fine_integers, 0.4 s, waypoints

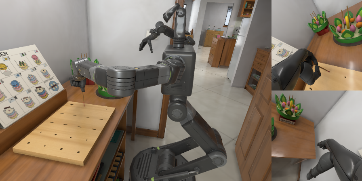R 283 -412 273, 0 0 -100, 93 -37 0, 96, tips 15 -12 123, 21 106 124, 4 106 125, -13 107 122, -28 104 102. L 521 235 128, 5 -11 -99, -71 70 -11, 0, tips 18 -38 106, 19 -53 108, 6 -44 67, -10 -40 59, -21 -40 54. Base. Camera 25 1026 536, 20 -89 -40, -97 -24 5
28276,-41213,27318,25936,17683,63,9600,1495,-1205,12306,2111,10566,12424,395,10633,12532,-1254,10669,12162,-2814,10437,10222,52111,23483,12811,-12038,28871,-1848,0,1793,-3751,10578,1946,-5254,10757,639,-4395,6680,-964,-4026,5932,-2113,-4014,5351,0,0,0

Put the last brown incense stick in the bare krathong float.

28281,-41229,27311,25932,17679,67,9600,1492,-1200,12307,2112,10562,12425,393,10631,12533,-1256,10666,12164,-2815,10434,10224,51993,22988,13479,-11942,28673,-1195,0,1896,-4433,10268,2038,-4665,10408,642,-4496,6315,-1061,-4202,5577,-2119,-4123,5090,9,-14,0
